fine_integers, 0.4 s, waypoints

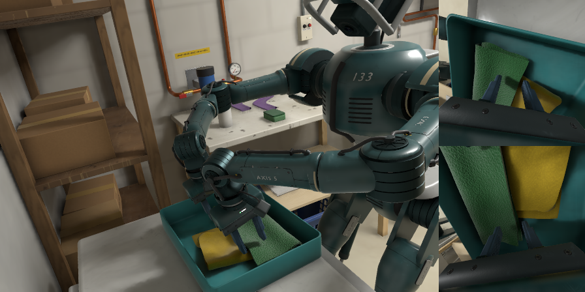R 485 -57 899, -24 0 -97, 97 3 -24, 44. L 477 94 897, -23 -1 -97, 97 4 -23, 44. Base. Camera 740 661 1390, -34 -86 -38, -90 41 -14
48531,-5701,89903,-20578,-21297,2526,4351,47741,9408,89680,-20565,-21473,2529,4357,0,0,0

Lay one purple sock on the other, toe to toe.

50333,-5614,95306,-21529,-22291,609,4900,49604,9500,95137,-21527,-22447,587,4657,-24,-6,-3
